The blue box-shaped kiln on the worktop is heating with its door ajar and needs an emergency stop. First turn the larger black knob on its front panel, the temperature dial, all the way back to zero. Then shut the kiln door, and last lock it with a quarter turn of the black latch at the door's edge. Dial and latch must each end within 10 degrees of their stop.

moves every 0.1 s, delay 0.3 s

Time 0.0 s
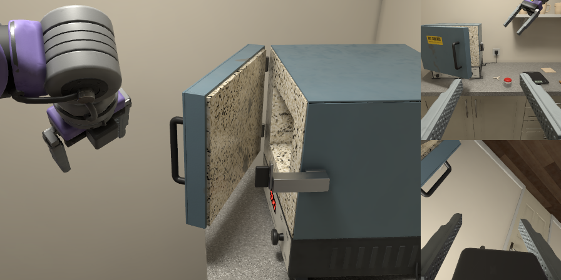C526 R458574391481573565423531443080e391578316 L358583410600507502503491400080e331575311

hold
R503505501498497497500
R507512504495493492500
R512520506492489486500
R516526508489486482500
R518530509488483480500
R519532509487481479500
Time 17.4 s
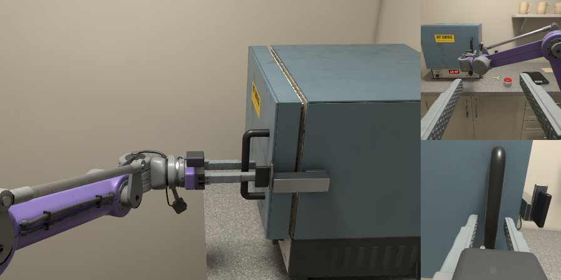C526 R524616447600500503503500400040e426585354 L358583410600507502503491400080e331575311

R485491475
R500490471
R514491472
R523493479500500500494
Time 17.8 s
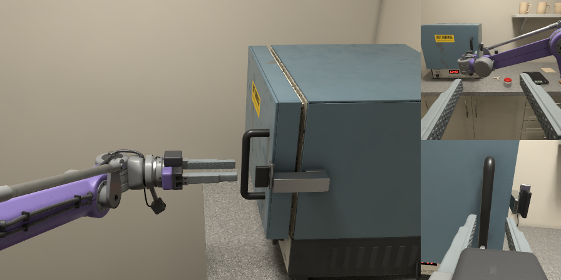C526 R513614444600500503503500400040e422582348 L357583410600507502503491400080e331575311

R527496487
R527498494500500500486
R524499498
R516500500
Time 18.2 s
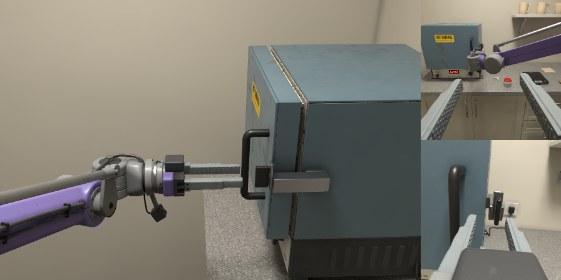C526 R519610432600500503503500400040e420578338 L358583410600507502503491400080e331575311

R507500500
R501500500
hold
R499500500500500500481
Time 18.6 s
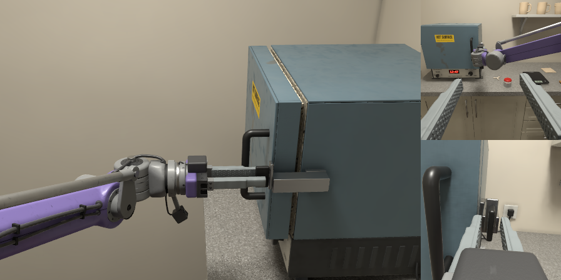C526 R527610431600500503503500400026e422579340 L358583410600507502503491400080e331575311

R500500500
hold
hold
hold
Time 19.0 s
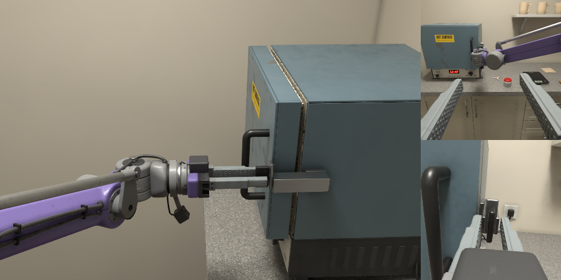C526 R527610431600500503503500400026e422579340 L358583410600507502503491400080e331575311

hold
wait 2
R500500501492500500500
R500500502484500499500
R500500503481500499500
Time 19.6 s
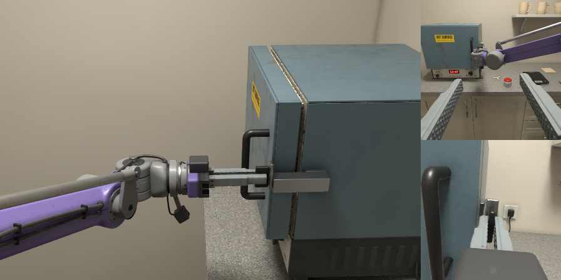C526 R527610431600500503503500400008e422579340 L358583410600507502503491400080e331575311

R500501503481500499500
R500501503480500499500
R500501503480500499500
R500501502481501499500
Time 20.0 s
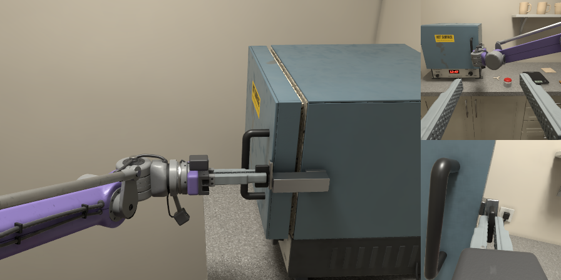C526 R527610432600500503503482402008e422579340 L358583410600507502503491400080e331575311

R500501502481501499500
R500501502480500499500
R500502502480500500500
R500502502481500499500
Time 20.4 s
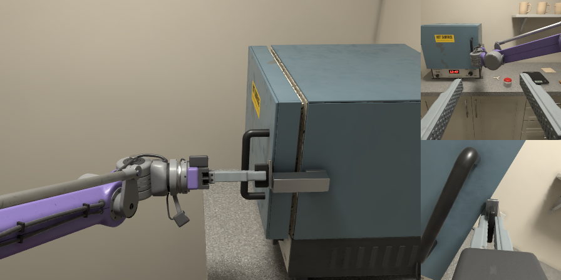C526 R527610433600500503503454411008e423579341 L358583410600507502503491400080e331575311

R500502502481500499500
R500502502481500499500
R500502502481501499500
R500502502481500499500
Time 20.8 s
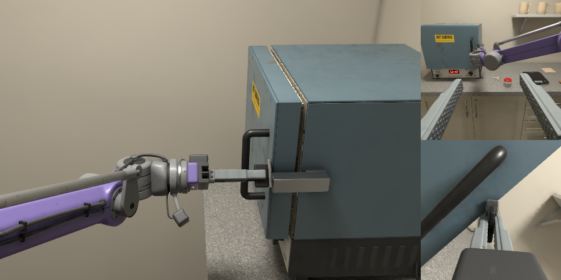C526 R527611433600500504502428431008e423580342 L358583410600507502503491400080e331575311

R500502502480500499500
R500503501480500499500
R500503501481500499500
R500503501481500499500
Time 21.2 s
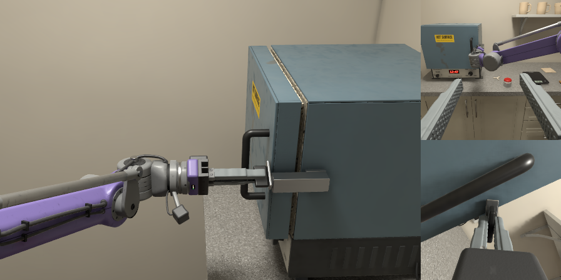C526 R527612434600500503502413451008e423580343 L358583410600507502503491400080e331575311

R500503501481500499500
R500503501482500499500
R500503501483500499500
R500502500489500500500
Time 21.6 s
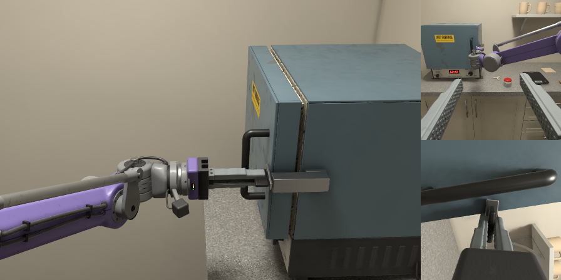C526 R527613434600500504501402479008e424580343 L358583410600507502503491400080e331575311

hold
hold
R500501500500501500517
hold
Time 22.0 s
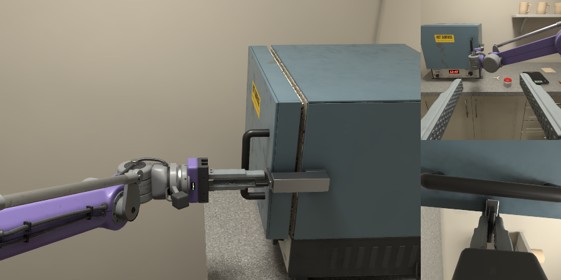C526 R527614434600500504500400502008e424580344 L358583410600507502503491400080e331575311

R500501501500500500500
hold
R498499499500500500515
R487499499
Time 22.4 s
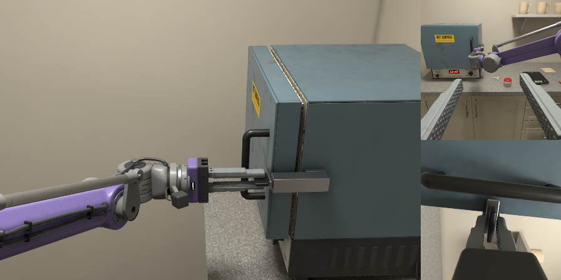C526 R527614435600500503500400502022e424580344 L358583410600507502503491400080e331575311

R474500499500500500517
R462500499
R455500498500500500517
R453500498
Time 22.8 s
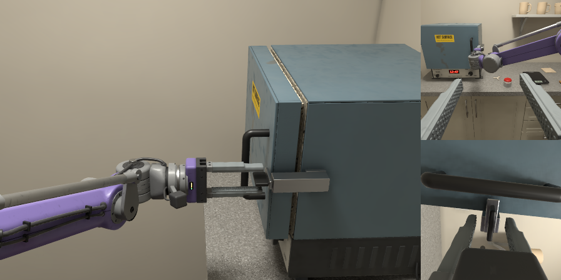C526 R523614435600500503500400502047e422580342 L358583410600507502503491400080e331575311

R456500498500500500510
R464500499
R473500499
R485500499
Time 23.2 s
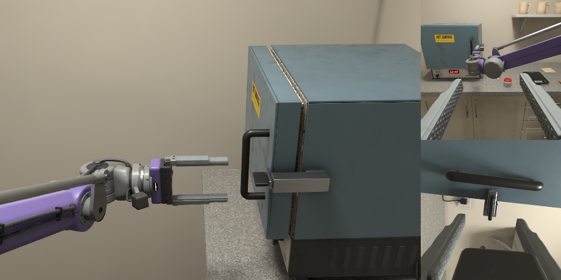C526 R504614434600500504500400502078e418578337 L358583410600507502503491400080e331575311

hold
hold
hold
hold
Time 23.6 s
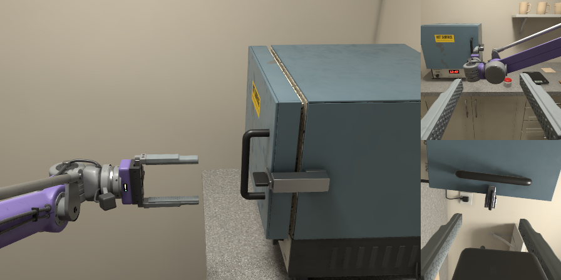C526 R495614433600500504500400502080e417577336 L358583410600507502503491400080e331575311

hold
hold
hold
hold
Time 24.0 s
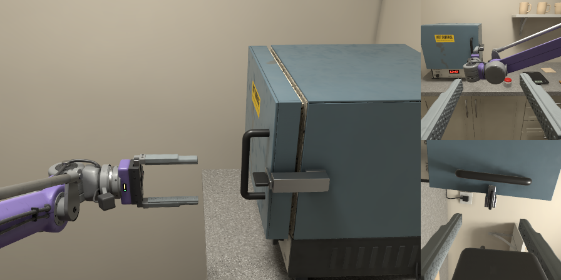C526 R495614433600500503500400502080e417577336 L358583410600507502503491400080e331575311

hold
hold
hold
hold
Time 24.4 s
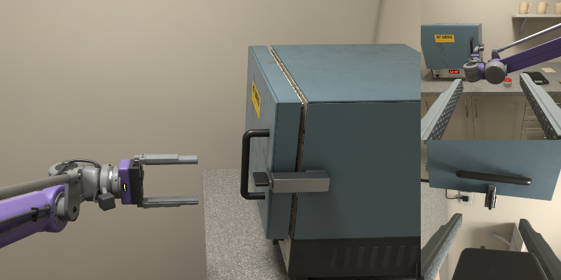C526 R495614433600500503500400502080e417577336 L358583410600507502503491400080e331575311

done
